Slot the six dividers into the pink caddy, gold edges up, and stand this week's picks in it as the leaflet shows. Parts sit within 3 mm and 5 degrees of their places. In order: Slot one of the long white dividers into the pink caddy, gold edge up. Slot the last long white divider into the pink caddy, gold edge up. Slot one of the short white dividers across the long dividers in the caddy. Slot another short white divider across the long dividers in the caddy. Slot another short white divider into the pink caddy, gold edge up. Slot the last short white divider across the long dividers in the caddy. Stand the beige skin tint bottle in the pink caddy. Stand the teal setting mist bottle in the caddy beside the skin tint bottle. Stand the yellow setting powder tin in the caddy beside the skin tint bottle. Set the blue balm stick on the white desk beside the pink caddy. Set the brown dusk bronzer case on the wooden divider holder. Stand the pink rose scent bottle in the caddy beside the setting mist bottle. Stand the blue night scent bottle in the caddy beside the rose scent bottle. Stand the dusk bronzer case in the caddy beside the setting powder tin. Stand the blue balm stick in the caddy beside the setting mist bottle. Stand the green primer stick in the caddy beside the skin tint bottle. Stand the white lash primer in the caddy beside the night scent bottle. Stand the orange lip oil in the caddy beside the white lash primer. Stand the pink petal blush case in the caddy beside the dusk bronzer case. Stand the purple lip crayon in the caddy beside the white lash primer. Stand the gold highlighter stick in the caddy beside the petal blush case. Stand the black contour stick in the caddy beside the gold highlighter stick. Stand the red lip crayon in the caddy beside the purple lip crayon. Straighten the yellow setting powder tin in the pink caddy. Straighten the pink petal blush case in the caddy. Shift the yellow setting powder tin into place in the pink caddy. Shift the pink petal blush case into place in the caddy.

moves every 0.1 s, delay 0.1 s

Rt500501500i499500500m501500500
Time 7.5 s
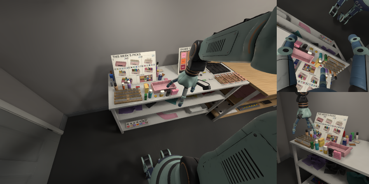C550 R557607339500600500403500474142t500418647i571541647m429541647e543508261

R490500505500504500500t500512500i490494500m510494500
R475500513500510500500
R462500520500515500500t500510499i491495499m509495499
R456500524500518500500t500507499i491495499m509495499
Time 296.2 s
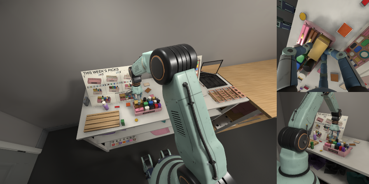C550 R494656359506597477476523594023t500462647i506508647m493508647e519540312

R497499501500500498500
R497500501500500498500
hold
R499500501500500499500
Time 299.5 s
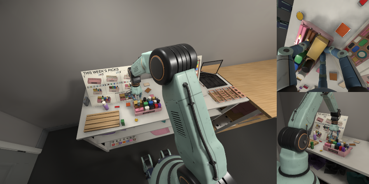C550 R493657360506598481476520595032t500452647i510505647m489506647e519539311

Rt500502500i503501500m497501500
Ri502502500m497501500
Ri502503500m497501500
Ri502502500m497502500
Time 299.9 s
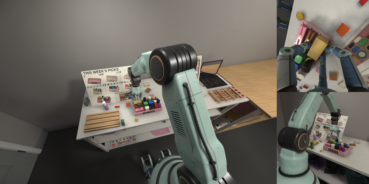C550 R493657360506598481476520595035t500455647i513507647m486508647e519539311

Ri502502500
Ri503502500m498502500
R501494500m497502500
R501488500i503501500
R500481500i503501500m497502500
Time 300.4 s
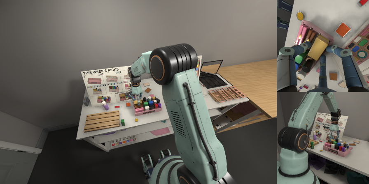C550 R493656360506598481476520595040t500455647i516509647m483510647e519539311

R500479500i503502500m497501500
R500486500i503502500m498501500
Ri503502500
hold
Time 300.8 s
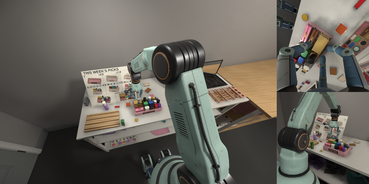C550 R493648360506598481476520595044t500455647i519511647m479512647e520536308

hold
Rt500491500i497499500m503499500
Ri497499500
Rt500491500m502498501
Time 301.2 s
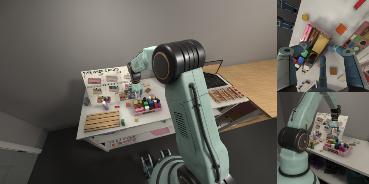C550 R493648360506598481476520595048t500451647i520512647m480512647e520536308

Rt500495500i498498501m502498501
Ri498498501m502498501
Rm503498500
Ri496498499m504498499
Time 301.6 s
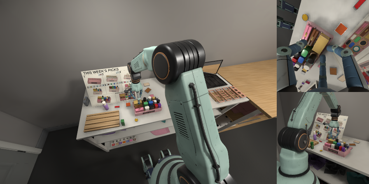C550 R493648360506598481476520595048t500444647i518510648m483510648e520536308

Ri496498499m504498499
hold
hold
R498499496501492499500
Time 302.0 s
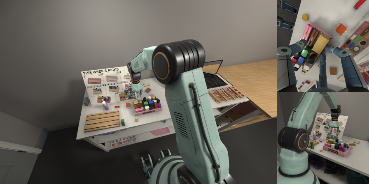C550 R493648360506598481476520595042t500444647i514508647m486508647e520536308

R497499492502483498500
R496499489502477498500
R495499488502473497500
R494499487502471496500
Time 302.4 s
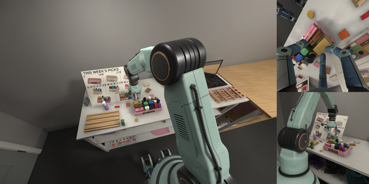C550 R492648357511598485456519588042t500444647i513508647m487508647e519534305

R494500487501472495500
R494500487499472494500
R494501488498472494500
R494502487498472494500
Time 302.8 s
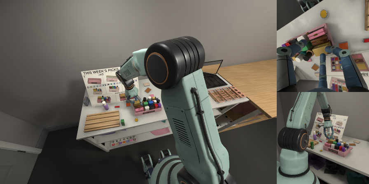C550 R489648351524597494422523558042t500444647i513508647m487508647e515532301

R494502487497472493500
R493503488496473492500
R493504489496474492500
R493505488495473491500
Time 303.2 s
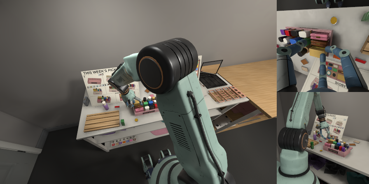C550 R487649346535594502408534520042t500444647i513508647m487508647e511531298

R494507489494474491500
R496510491495479492500
R499514493496484494500
R502514496498491496500
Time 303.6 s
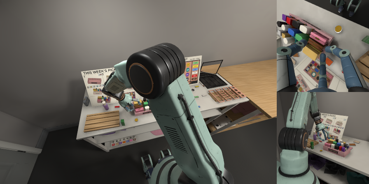C550 R485652342544589510412545484042t500444647i513508647m487508647e505533296

R504512499
R503508501500500500500
R501504501
hold
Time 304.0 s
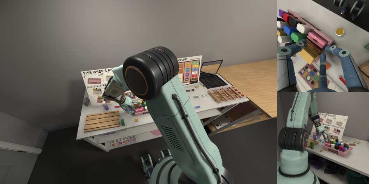C550 R486657341546588511414547479042t500444647i513508647m487508647e503536297

hold
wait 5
R502502500
R503504501
R503504501
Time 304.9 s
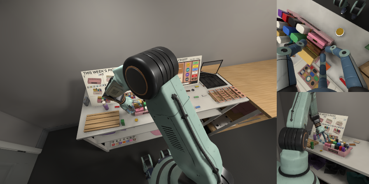C550 R487658341546588511414547479042t500444647i513508647m487508647e503536297

R502502500
R502500500
hold
R501500501
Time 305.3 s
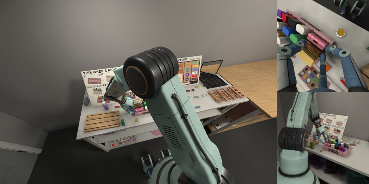C550 R488658342546588511414547479042t500444647i513508647m487508647e503536298

R501500500
hold
hold
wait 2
R501500501
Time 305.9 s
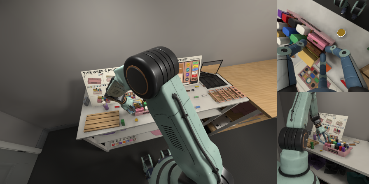C550 R488658342546588511414547479042t500444647i513508647m487508647e503536298

hold
R500500500
R498499499
R496498499
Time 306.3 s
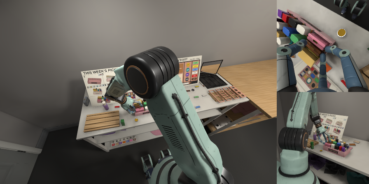C550 R488658342546588511414547479042t500444647i513508647m487508647e503536298

R496499499
hold
R500500500
hold
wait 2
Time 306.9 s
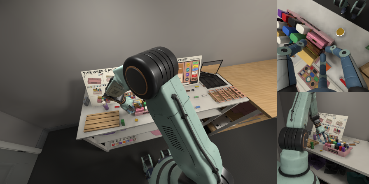C550 R487658341546588511414547479042t500444647i513508647m487508647e503536298

R497499510
R494498520
R494498524
R495497523
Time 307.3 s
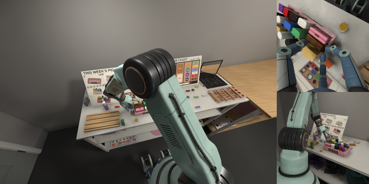C550 R485657347546588511414547479042t500444647i513508647m487508647e502538299

R498498516
R501499509
hold
R502500501
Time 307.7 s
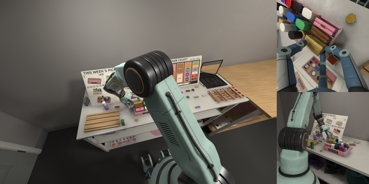C550 R485657353546588511414547479042t500444647i513508647m487508647e502541302

R502500501
hold
R501500500
hold
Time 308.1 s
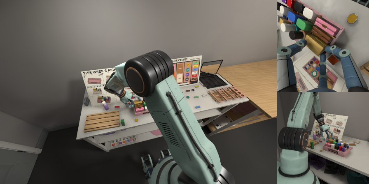C550 R485657353546588511414547479042t500444647i513508647m487508647e502541302

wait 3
R497500499t500508500i528516500m472516500
R495498499t500497500i538522500m462522500
R495485499t500483500i543525499m456525499
R497471498499500501500t500469499i536521499m464521499
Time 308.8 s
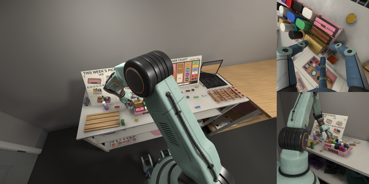C550 R484656353546588511414547479070t500447647i533520648m467519648e502541302

R504464494499500505500t500478499i524514498m476514498
R512465491498500509500
R521468489497500511500t500498500
R527472487497500511500
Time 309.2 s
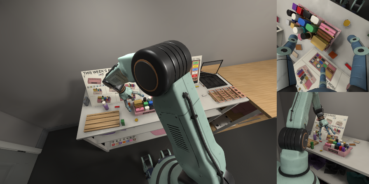C550 R485644351541591510412542479142t500419646i568540647m432540647e510531296

R530474486497500511500i501500500
R531476485497500511500
R531477485496500511500
R531478485496500511500
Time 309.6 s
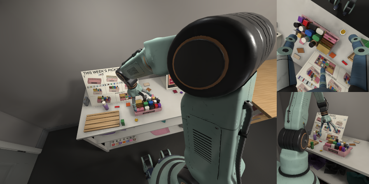C550 R496632346525597507406526477142t500418647i571541646m430541646e526518285

R531478486497500511500
R530478486497500510500
R525481488497500508500
R518487491498500506500
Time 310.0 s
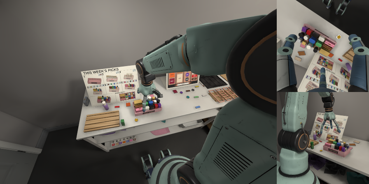C550 R511621339506600502403507476142t500418647i571541646m430541646e538511271

R510493495499500504500
R504497498
R501499500
hold
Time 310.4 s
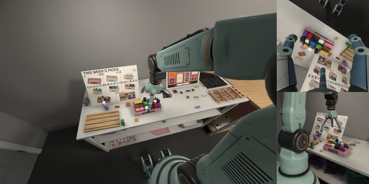C550 R516617336500600500403500476142t500418647i571541646m430541646e541509265

hold
hold
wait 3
R492512507506496497500
R483525515513491494500
